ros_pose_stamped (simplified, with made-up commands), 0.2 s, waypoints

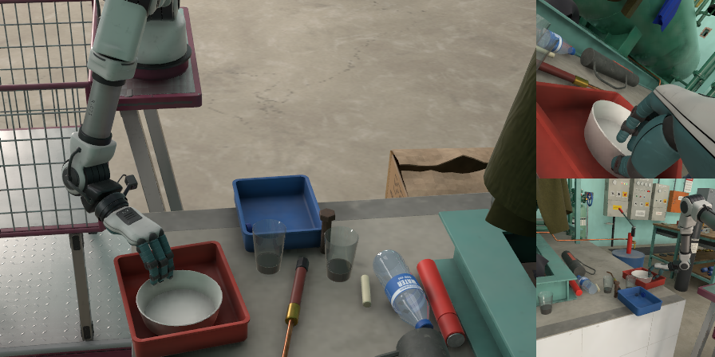R 257 -703 50, 27 -36 -89, 54 -71 45, 17, tips 15 31 124, 22 64 126, 4 61 124, -12 62 122. Camera 257 -2023 1102, 13 83 -54, 99 -14 2
pose: {position: {x: 0.2568, y: -0.7026, z: 0.0498}, orientation: {x: 0.922, y: 0.310, z: 0.075, w: 0.219}}
gripper: {position: 0.0165}
thumb: {thumb_x: 0.0153, thumb_y: 0.0306, thumb_z: 0.1240}
index: {index_x: 0.0215, index_y: 0.0636, index_z: 0.1260}
middle: {middle_x: 0.0036, middle_y: 0.0606, middle_z: 0.1243}
ring: {ring_x: -0.0124, ring_y: 0.0624, ring_z: 0.1224}

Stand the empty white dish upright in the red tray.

pose: {position: {x: 0.2505, y: -0.6951, z: 0.0823}, orientation: {x: 0.922, y: 0.310, z: 0.075, w: 0.219}}
gripper: {position: 0.0584}
thumb: {thumb_x: 0.0154, thumb_y: 0.0087, thumb_z: 0.1241}
index: {index_x: 0.0215, index_y: 0.0847, index_z: 0.1248}
middle: {middle_x: 0.0037, middle_y: 0.0808, middle_z: 0.1253}
ring: {ring_x: -0.0124, ring_y: 0.0839, ring_z: 0.1214}
